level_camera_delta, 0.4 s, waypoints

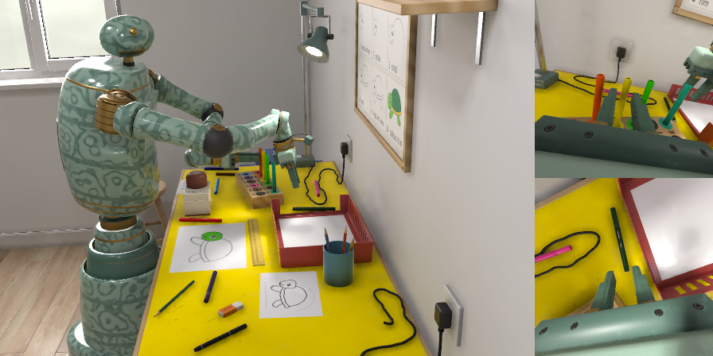R 64 668 1765, 25 97 -3, -10 0 -100, 27. L -69 640 1956, 100 7 3, 3 0 -100, 23. Base. Camera 769, -2 35 94, 100 4 0

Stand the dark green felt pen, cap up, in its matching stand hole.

R505527500500499497500 L464484586522494545500 B500500500
